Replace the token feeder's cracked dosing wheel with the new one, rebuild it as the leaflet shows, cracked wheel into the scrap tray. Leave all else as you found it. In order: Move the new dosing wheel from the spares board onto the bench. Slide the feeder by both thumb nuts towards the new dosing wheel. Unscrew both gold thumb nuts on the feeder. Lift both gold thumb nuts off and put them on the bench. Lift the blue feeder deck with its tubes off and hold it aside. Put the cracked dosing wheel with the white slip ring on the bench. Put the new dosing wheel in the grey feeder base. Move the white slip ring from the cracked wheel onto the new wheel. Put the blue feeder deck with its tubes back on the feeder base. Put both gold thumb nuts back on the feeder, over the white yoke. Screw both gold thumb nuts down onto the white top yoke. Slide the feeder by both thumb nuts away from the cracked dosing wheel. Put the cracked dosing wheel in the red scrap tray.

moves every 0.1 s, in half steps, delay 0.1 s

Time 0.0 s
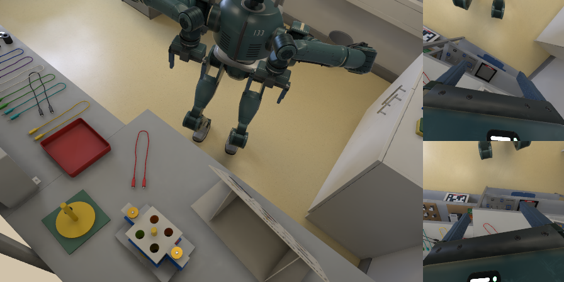C557 R504686442500600500594500467110e453641497 L574684420500600500594500467110e647640433

hold
R500496500 L500496500
R500486500e500486500 L500486500e500486500
R500472500e500472500 L500474500e500472500
R500462500e500462500 L500462500e500462500
R500454500e502458499 L500452500e498458501
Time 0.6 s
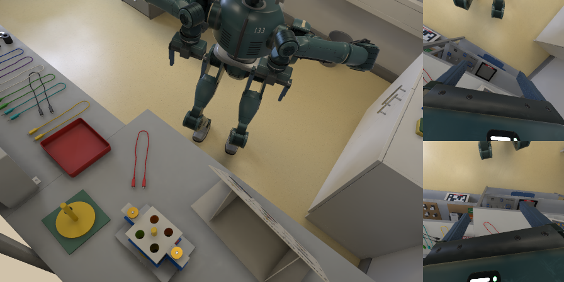C557 R504680442500600500594500467110e453635497 L574678420500600500594500467110e647635433

R500448500e502456499 L500448500e498456501
R500454500e500458500 L500456500e500458500
R500460500e500458500 L500460500e500458500
R500462500e500458500 L500462500e500458500
R500458500e500458500 L500456500e500458500
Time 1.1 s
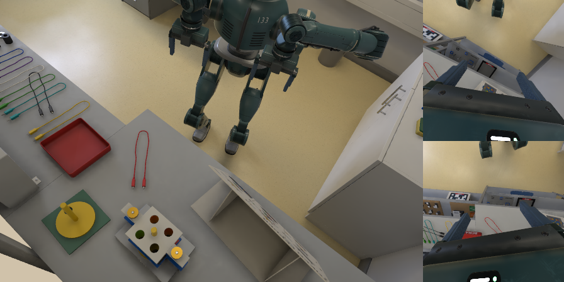C557 R504668442500600500594500467110e453624497 L574665420500600500594500467110e647623433

R500458500e500458500 L500456500e500458500
R500460500e500458500 L500460500e500458500
R500460500e500458500 L500462500e500458500
R500456500e500458500 L500458500e500458500
R500458500e500458500 L500458500e500460500
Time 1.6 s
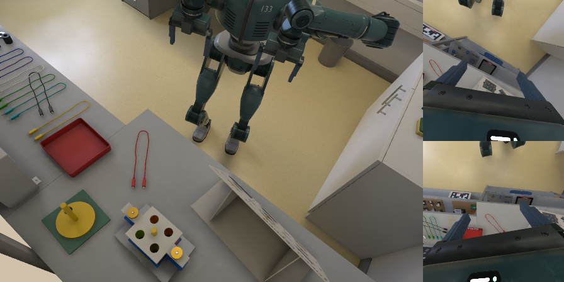C557 R504656442500600500594500467110e453612497 L574654420500600500594500467110e647611433

R500462500e500460500 L500460500e500460500
R500468500e498462501 L500468500e502462499
R500478500e497470499 L500480500e501470497
L500492500
hold
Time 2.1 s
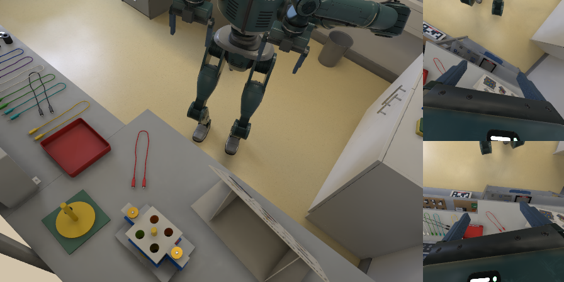C557 R504649442500600500594500467110e453604497 L574647420500600499594500467110e647603433

hold
hold
hold
hold
B506503497
B516508492
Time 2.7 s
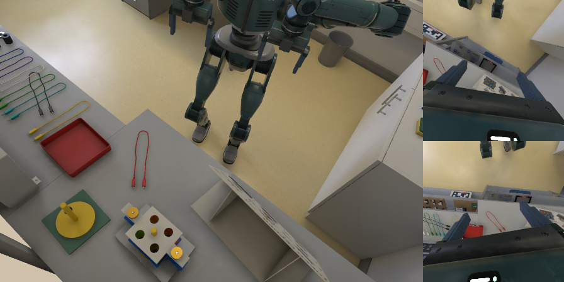C557 R504649442500600500594500467110e453604497 L574647420500600500594500467110e647603433

B528514486
B537518481
B545522477
B551524474
B556526472
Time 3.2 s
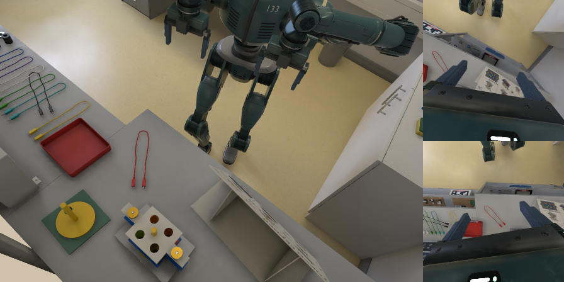C557 R500649424500600500591500459110e453604482 L568647396500600499592500460110e642603403

B558527470
B558528470
B557527471
B553525473
B547522476
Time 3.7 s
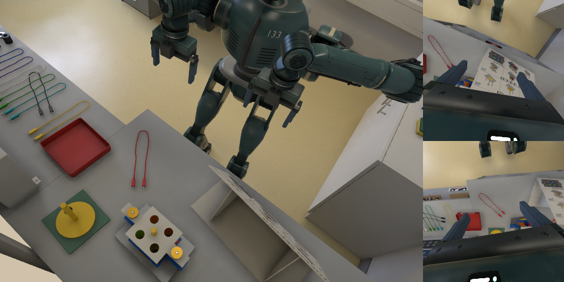C557 R492649397500600500586500450110e452604460 L556647362500600500587500450110e631603361

B539519480
B530515485
B520510490
B510505495
hold
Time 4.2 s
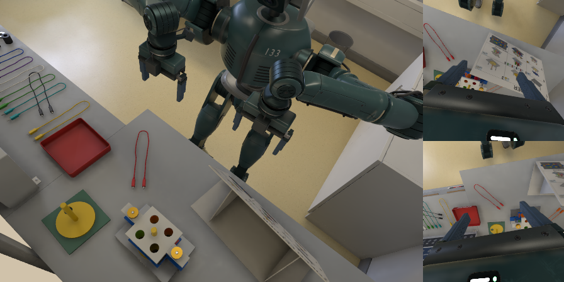C557 R487649385500600500584500445110e450604450 L549647346500600500584500446110e624603341

hold
hold
hold
hold
hold
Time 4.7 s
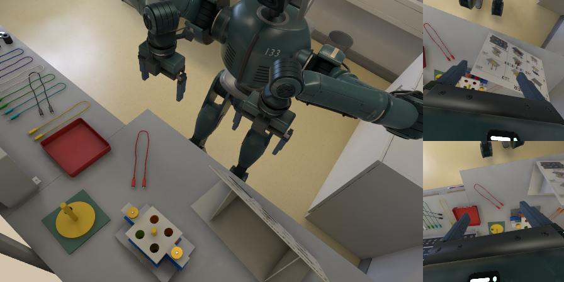C557 R487649385500600500584500445110e450604450 L549647347500600500584500446110e624603342

R491506489494514499460
R479512476489532498460
R466520460483554497460
R456526448477572494460
R446530437473584492465e491510511
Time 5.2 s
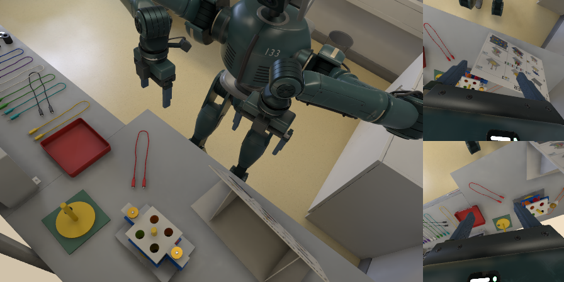C557 R482652379500600490563493423082e449605451 L549647347500600500584500446110e624603342

R437534431470592491500e494508506
R435536428468596488500e494512502
R434540429466596484500e494516494
R434542429465594480500
R434546429465592476500
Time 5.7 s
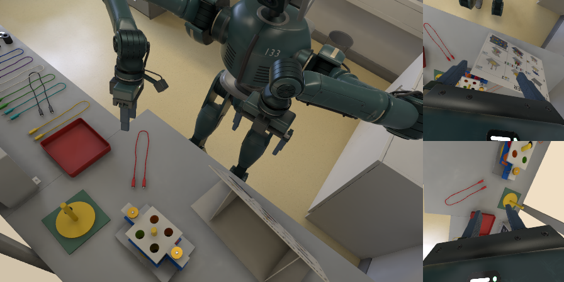C557 R463663358491592463472462412052e446610451 L550647347500600500584500446110e624603342

R432550427462592472500
R432552430458590470500
R435554431456584467500
R436556432454580463500
R434558433453578462500
